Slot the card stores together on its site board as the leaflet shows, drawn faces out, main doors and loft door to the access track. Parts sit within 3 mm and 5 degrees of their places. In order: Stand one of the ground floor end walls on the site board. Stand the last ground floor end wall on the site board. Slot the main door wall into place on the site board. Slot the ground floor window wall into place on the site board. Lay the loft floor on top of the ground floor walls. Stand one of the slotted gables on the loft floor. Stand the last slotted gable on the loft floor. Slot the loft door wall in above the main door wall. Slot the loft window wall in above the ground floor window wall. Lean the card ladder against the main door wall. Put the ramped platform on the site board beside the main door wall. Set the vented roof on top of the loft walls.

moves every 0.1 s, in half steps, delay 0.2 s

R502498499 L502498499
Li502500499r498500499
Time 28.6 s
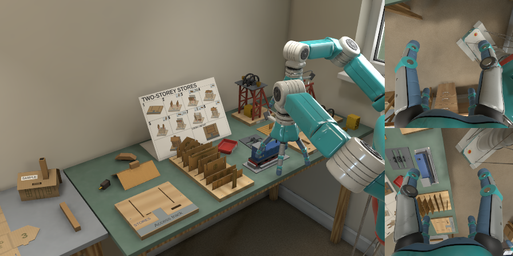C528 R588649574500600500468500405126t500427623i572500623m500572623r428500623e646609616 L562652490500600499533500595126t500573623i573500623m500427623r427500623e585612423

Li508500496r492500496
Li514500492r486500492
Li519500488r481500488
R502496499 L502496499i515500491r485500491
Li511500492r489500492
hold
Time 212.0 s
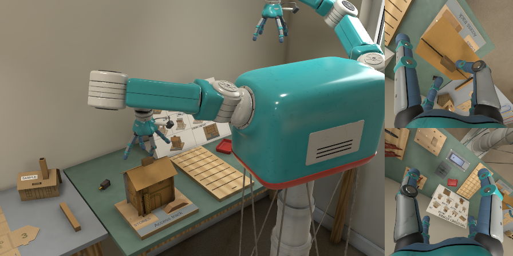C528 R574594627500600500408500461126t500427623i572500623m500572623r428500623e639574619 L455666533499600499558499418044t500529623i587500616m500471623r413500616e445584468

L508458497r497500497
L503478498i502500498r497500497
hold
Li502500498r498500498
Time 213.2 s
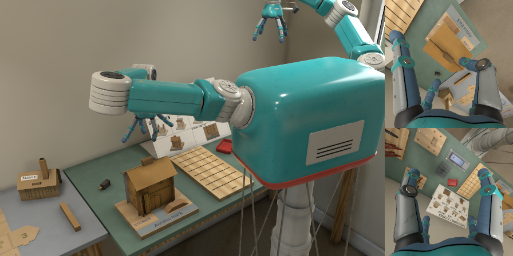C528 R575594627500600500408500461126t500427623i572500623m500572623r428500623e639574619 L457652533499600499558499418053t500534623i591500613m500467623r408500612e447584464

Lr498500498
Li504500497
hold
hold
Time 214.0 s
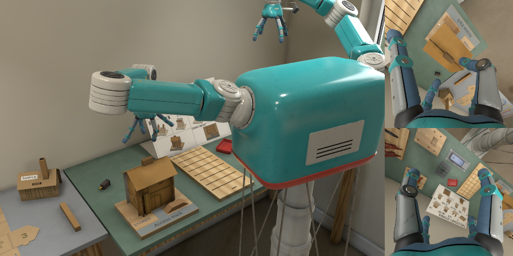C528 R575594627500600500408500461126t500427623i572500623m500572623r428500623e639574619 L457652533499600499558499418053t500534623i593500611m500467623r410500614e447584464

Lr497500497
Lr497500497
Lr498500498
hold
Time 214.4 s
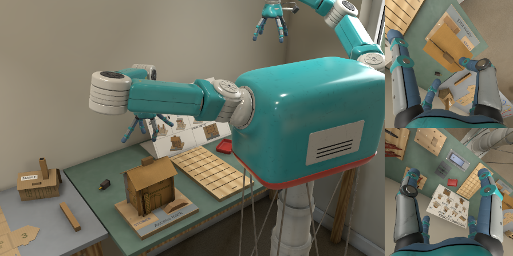C528 R575594627500600500408500461126t500427623i572500623m500572623r428500623e639574619 L457652533499600499558499418053t500534623i593500611m500467623r407500611e447584464

hold
Lr498500498
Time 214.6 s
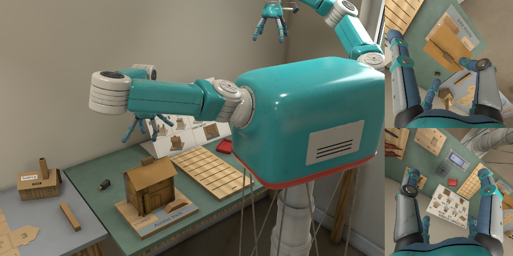C528 R575594627500600500408500461126t500427623i572500623m500572623r428500623e639574619 L457652533499600499558499418053t500534623i593500611m500467623r407500612e447584464

Lr498500498
Lr498500498
done
